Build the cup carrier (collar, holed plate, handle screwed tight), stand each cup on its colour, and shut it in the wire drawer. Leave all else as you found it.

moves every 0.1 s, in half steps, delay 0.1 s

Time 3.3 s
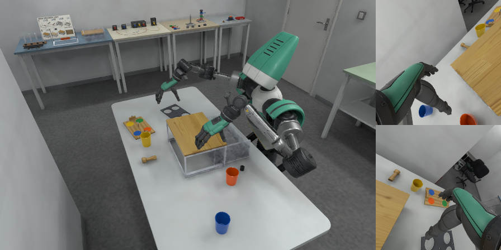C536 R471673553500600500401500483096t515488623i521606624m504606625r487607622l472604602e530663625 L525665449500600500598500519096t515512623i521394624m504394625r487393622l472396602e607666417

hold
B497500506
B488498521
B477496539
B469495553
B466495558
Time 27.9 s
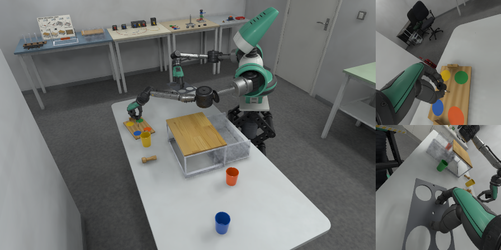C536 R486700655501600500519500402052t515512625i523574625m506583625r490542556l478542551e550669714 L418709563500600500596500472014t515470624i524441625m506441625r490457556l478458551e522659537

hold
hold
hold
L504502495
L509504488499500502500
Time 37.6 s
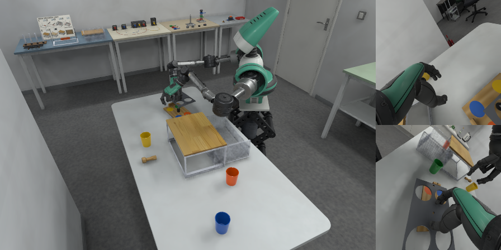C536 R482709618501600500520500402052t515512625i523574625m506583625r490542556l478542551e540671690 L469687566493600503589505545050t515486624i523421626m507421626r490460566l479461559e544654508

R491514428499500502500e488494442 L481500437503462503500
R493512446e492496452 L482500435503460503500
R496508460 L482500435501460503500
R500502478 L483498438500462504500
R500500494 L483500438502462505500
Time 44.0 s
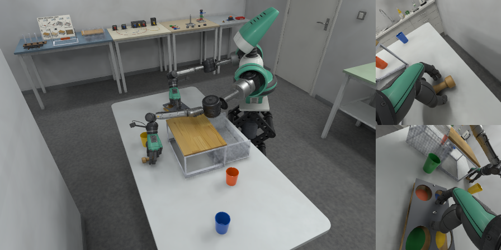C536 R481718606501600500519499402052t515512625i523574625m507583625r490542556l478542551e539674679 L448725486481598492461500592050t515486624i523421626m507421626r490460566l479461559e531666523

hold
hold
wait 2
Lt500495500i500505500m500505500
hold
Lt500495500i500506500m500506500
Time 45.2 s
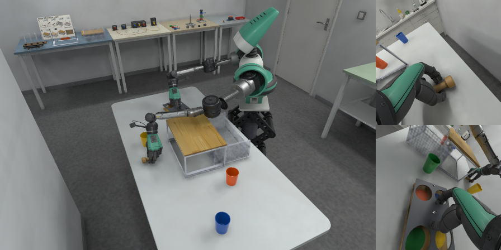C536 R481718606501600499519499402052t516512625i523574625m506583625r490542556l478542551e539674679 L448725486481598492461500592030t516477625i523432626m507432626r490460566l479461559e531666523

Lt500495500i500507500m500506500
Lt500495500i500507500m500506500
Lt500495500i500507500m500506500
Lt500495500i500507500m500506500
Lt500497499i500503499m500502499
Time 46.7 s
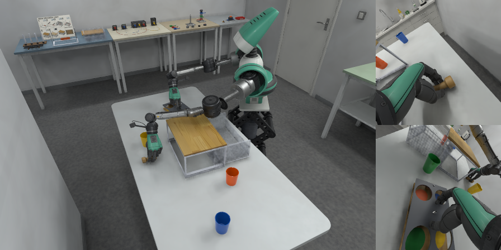C536 R481718606501600499519499402052t516512625i523574625m506583625r490542556l478542551e539674679 L448725486481598492461500592012t515470624i524442625m506442625r490460559l479460553e531666523

R502498501t500498500i501511500m500504500r500499504l501497505 L503456527500518500500
Rt499491500i501517500m500508500r500498505l501497507 L504436546500532500500r500499499l500499499
Rt499488499i501518499m500508500r500499503 L504426563500542500500
R500498500t499488499i500509500m500505500r500500502l501500504 L505424570500546500500
R500490500t500495500i500502500r500500502 L505432572501548498500r500499499l500499499
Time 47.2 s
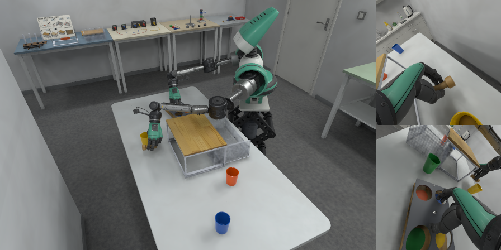C536 R481717606501600499519499402075t515502624i524592625m507592625r490541562l478539558e539674679 L448709499480598497490501599012t515470624i524443625m506442625r490459557l478459552e540661512

R500474500t501500500 L503446572503550499500
R502462507t500502500r500500502 L503462572503550499500
R503454520t500502500r500500502 L503474572500550500500r500499499
R507458543 L505486572500552500500e519488484
R512472571 L505494572502552501500
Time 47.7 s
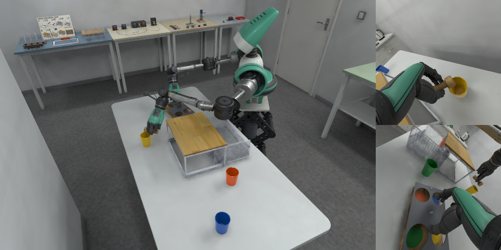C536 R482707612501600499519499402074t515502624i524592625m507592625r490541565l479539560e538671684 L449699520482598508540500592012t515470624i524443625m506442625r490458556l478458551e546658506

R515486589500500500500r500499501 L504498570502552501500
R517490590e523504575 L503500572500552500500
R515492578 L503500572501552498500
R510492559 L504498570503552499500
R507496537 L502500567502552501500
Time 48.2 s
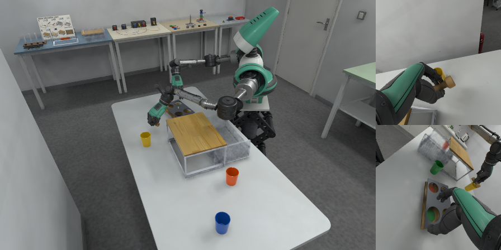C536 R485705631500600499519499402074t515502624i524592625m507592625r490540566l479539560e544672701 L450700538488598515575499566012t515470624i524443625m506442625r490458556l478458551e548657504

L502500569502552501500
R501500503 L501504571502550501500
L503512572500548500500
L503524572500546500500
L503538572502542501500
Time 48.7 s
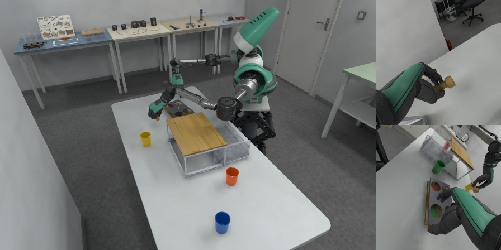C536 R486705633501600499519499402074t515502624i524592625m507592625r490540566l479539560e544673703 L450703559496598519597499522012t515470624i524443625m506442625r490458556l478458551e547659506

L504550570502538501500
L504560570502534501500e480516518
L503558561500528500500
L502548546500520500500
L504534529500512500500
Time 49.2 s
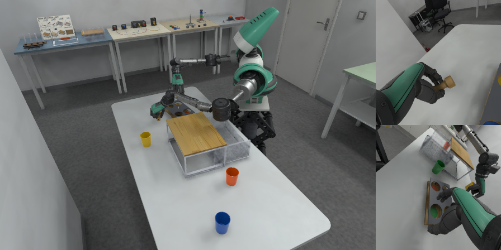C536 R486705633501600499519499402074t515502624i524592625m507592625r490540566l479539560e544672703 L451718574502598520600499496012t515470624i524443625m506442625r490458556l478458551e541664511

L501514513
L501502503502502501500
hold
hold
hold
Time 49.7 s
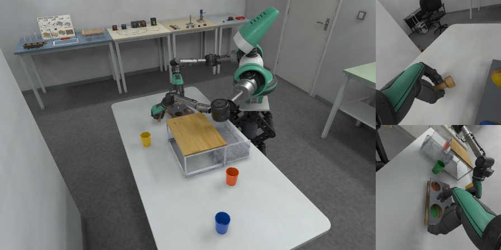C536 R486705633501600499519499402074t515502624i524592625m507592625r490540566l479539560e544673703 L451719575502598521600499495012t515470624i524443625m506442625r490458556l478458551e541665511

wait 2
L500510500
L502520501499498502500
L501524503
L499520502
L500512500
hold
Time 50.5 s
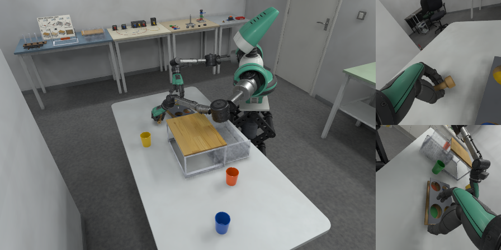C536 R486705633501600499519499402074t515502624i524592625m507592625r490540566l479539560e544673703 L451724575501598520600500496012t515470624i524443625m506442625r490458556l478458551e541666512

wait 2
L500500500
L500502500
L500506500
L500506500
L502506501
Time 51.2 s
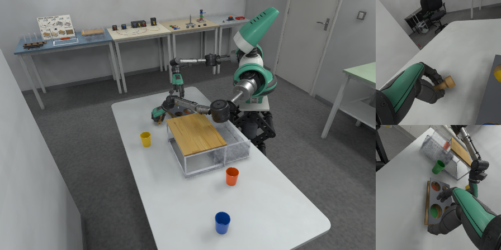C536 R486705633501600499519499402074t515502624i524592625m507592625r490540566l479539560e544673703 L451725575501598520600500496012t515470624i524443625m506442625r490458556l478458551e541667512

L502506501
L500506500
L500504500
L500504500
L502506501
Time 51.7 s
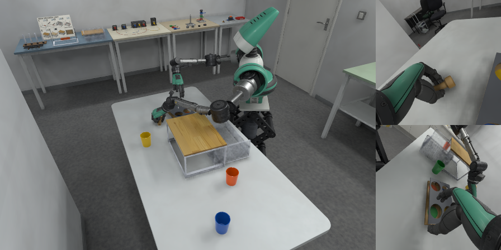C536 R486705633501600499519499402074t515502624i524592625m507592625r490540566l479539560e544673703 L451726575501598520600500496012t515470624i524443625m506442625r490458556l478458551e541667512

L500500500
L500498500
hold
hold
hold
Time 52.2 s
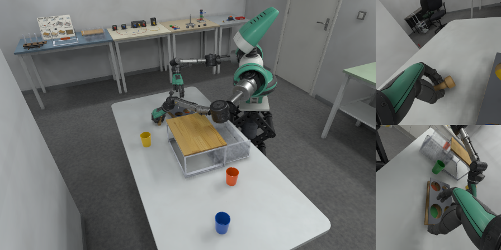C536 R486705633501600499519499402074t515502624i524592625m507592625r490540566l479539560e544673703 L451726575501598520600500496012t515470624i524443625m506442625r490458556l478458551e541667512

hold
R499500497498502499500t500501500m500499500 Lt501481493m500508496r500499500
R487500484496516494500t500507500i500494500m500494500 Lt500491497i499505498m500504498
R475500469490532488500t500512500i500488500m500488500 L502498501t500501500i500499500m499500500r500501500
R464502454486546482500t500502500i500499500m500497500 Lm499499500r500501500
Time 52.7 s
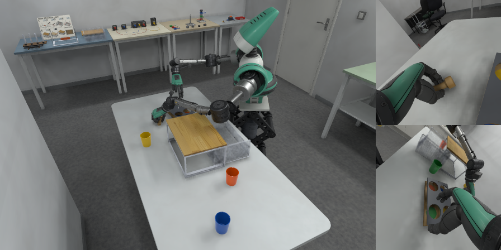C536 R482705629506600493503493400058t515510624i524584625m507583625r490540566l479539560e544673701 L451726575501598520600500496015t514472624i524442625m506441625r490458556l478458551e541667512

R456504447482554478500t500509500i500496500m500496500r500500499l500500499 Lt501501500i500498500m500498500
R454504442481560478500t500501500m500498500r500501500l500499500 Lt500501500i500498500m500498500
R454504442481560478500t500504500m500495500 L500496500t500503500i500497500m500497500
R455502443482560480500i500499500m500499500r500500501 L500480500t500508500i500489500m500489500r500502502l500501501
R455502443482562480500t501515498i500493499m500494498r500500498l500501498e498508482 L501462498t500512500i500484500m500485500r500501506l501502505
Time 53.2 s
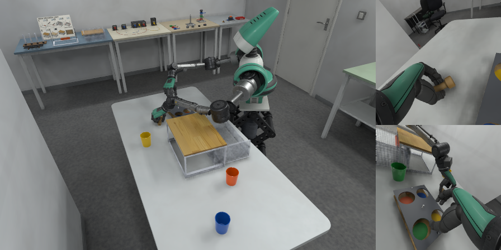C536 R472706614517595473454483413053t515513624i524582625m506581625r490541566l479539560e542677693 L451724575501598520600500496024t515475624i524437626m506436625r490459556l478458551e541667512

R455504443481562478500t500501500i500498500m500499500r500499500l500501500e496506481 L499448491t500509500i500487500r500501505l500502504
R456504441481560478500t500506500i500496500m500495500r500500499l500501500e496504477 L497446480t500504500l501502506
R458506441481560478500t499493501i500501501m500502501r500500501l500500501e495504473 L490462447m501498500r500500502
R456502441480562480500i500501500 L482476416r500500502l501500504
R459504440480562480500t500495500 L483488404r500500502l500500502
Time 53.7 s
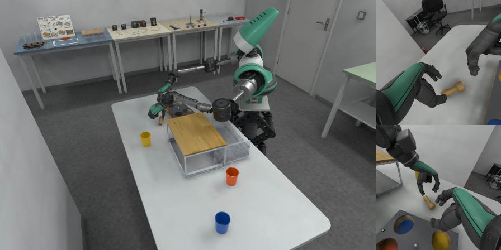C536 R460707598513585448412486454047t515516625i524579626m506579625r490540566l478539559e541677686 L449713565501598520600500496044t515483624i524424626m506424625r490460563l479461558e544663508

R461506440482560478500 L485492409r500500502
R464516448484556481500 L486492429r500500502
R472526460485550484500e494488459 L491492452r500500502
R483536477488536487500e494486476 L495496474
R493536491492524493500e496492488
